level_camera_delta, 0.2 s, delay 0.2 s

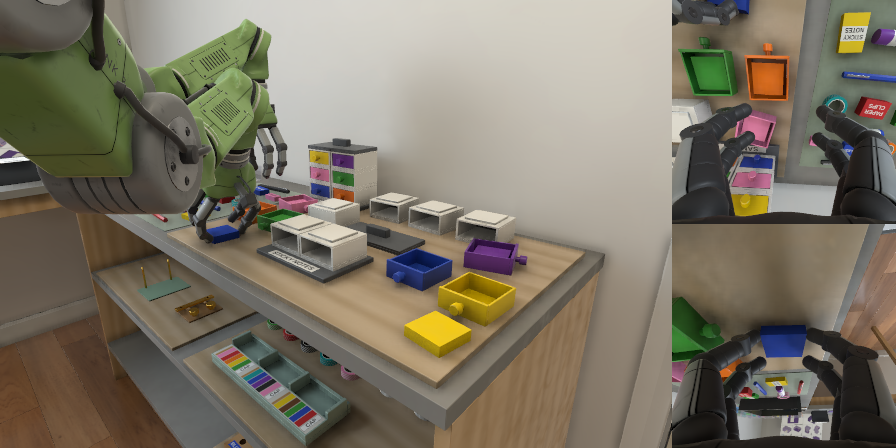R -220 241 726, -29 89 35, -77 0 -63, 48, tips 18 -32 146, 18 32 146, -18 30 146, -18 -30 146. L -173 165 902, 0 100 0, -74 0 67, 71, tips 18 43 147, 18 -44 147, -18 -44 147, -18 44 147. Base. Camera 275, -1 32 95, 100 2 0

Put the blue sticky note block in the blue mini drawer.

R505480497499503500484t500506499i500493499m500494499r500506499 L500500500500500500501t500500500i500500500m500500500r500500500 B500500500
